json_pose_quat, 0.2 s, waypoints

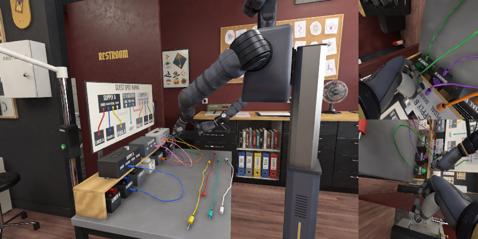R 516 -342 92, 70 -22 -68, 36 93 7, 7, tips 18 31 106, 18 62 108, 7 44 74, -10 41 66, -21 39 60. L 620 -119 123, 63 46 -62, -24 88 41, 0, tips 21 -36 107, 19 -53 106, 7 -44 64, -10 -43 57, -22 -42 51. Base. Camera -75 915 435, 52 -84 -16, -86 -52 -3
{"right": {"position": [0.516, -0.342, 0.092], "rotation": [0.398, 0.181, 0.898, -0.042], "gripper": 0.007, "thumb": [0.018, 0.031, 0.106], "index": [0.018, 0.062, 0.108], "middle": [0.007, 0.044, 0.074], "ring": [-0.010, 0.041, 0.066], "little": [-0.021, 0.039, 0.060]}, "left": {"position": [0.620, -0.119, 0.123], "rotation": [0.359, -0.039, 0.900, 0.243], "gripper": 0.000, "thumb": [0.021, -0.036, 0.107], "index": [0.019, -0.053, 0.106], "middle": [0.007, -0.044, 0.064], "ring": [-0.010, -0.043, 0.057], "little": [-0.022, -0.042, 0.051]}, "base": [0.000, 0.000, 0.000]}

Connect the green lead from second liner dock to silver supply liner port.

{"right": {"position": [0.514, -0.337, 0.091], "rotation": [0.400, 0.179, 0.898, -0.041], "gripper": 0.009}, "left": {"position": [0.624, -0.114, 0.123], "rotation": [0.360, -0.041, 0.899, 0.246], "thumb": [0.021, -0.059, 0.091], "index": [0.023, -0.034, 0.093], "middle": [0.007, -0.044, 0.063], "ring": [-0.010, -0.043, 0.056], "little": [-0.021, -0.041, 0.052]}}
